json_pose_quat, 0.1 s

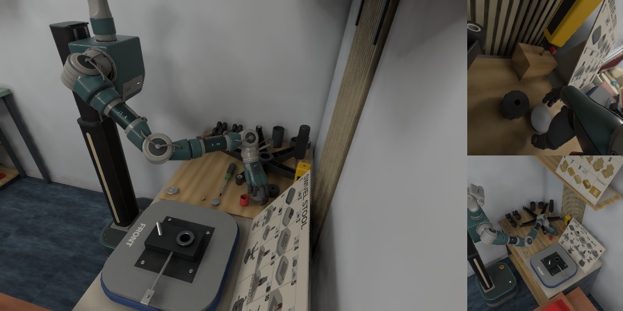R 666 -115 746, 0 0 -100, 57 -82 0, 67, tips 15 6 125, 24 87 125, 6 88 125, -10 40 66, -21 39 59. Base. Camera 741 -842 1429, -20 80 -57, 97 25 2
{"arm": {"position": [0.666, -0.115, 0.746], "rotation": [0.000, 0.954, 0.299, 0.001], "gripper": 0.067, "thumb": [0.015, 0.006, 0.125], "index": [0.024, 0.087, 0.125], "middle": [0.006, 0.088, 0.125], "ring": [-0.010, 0.040, 0.066], "little": [-0.021, 0.039, 0.059]}, "base": [0.000, 0.000, 0.000]}

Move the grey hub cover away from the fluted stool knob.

{"arm": {"position": [0.666, -0.115, 0.745], "gripper": 0.064, "thumb": [0.015, 0.008, 0.125], "index": [0.024, 0.084, 0.125], "middle": [0.006, 0.085, 0.125]}}
